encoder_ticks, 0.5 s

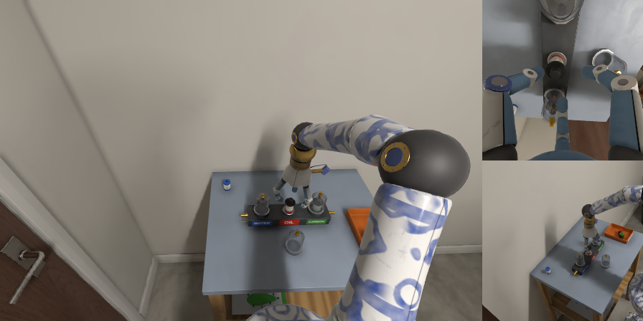R joints 34 34 39 98 -25 57 -141, 532 -40 140, 0 0 -100, -91 41 0, 60, tips 0 -38 147, 33 19 147, -33 19 146. Torso joints 576. Base. Camera 25 148 749, 75 -2 -66, -3 -100 0
2434,2434,2496,3165,1767,2697,438,60,0,-38,147,33,19,147,-33,19,146,576,0,0,2048

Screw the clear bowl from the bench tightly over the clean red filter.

2544,2280,2537,3416,1832,2579,409,62,0,-38,147,34,20,147,-34,19,146,576,0,0,2048
